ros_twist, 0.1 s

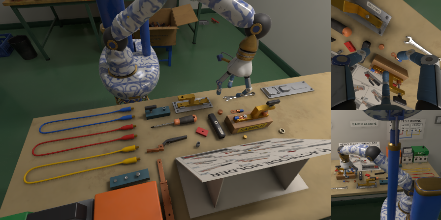R 405 442 113, 13 -10 -99, 0 100 -10, 66, tips 0 -48 147, 32 18 139, -32 19 140. Base. Camera 812 68 583, -61 14 -78, 22 98 1

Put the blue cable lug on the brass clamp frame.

twist: {linear: {x: 0.048, y: 0.134, z: -0.035}, angular: {x: -0.06, y: -0.07, z: 1.16}}
gripper: {position: 0.046}
thumb: {thumb_x: 0.000, thumb_y: 0.044, thumb_z: -0.050}
index: {index_x: -0.029, index_y: -0.015, index_z: 0.001}
middle: {middle_x: 0.032, middle_y: -0.012, middle_z: 0.001}
cmd_vel: {linear: {x: 0.000, y: 0.000}, angular: {z: 0.00}}
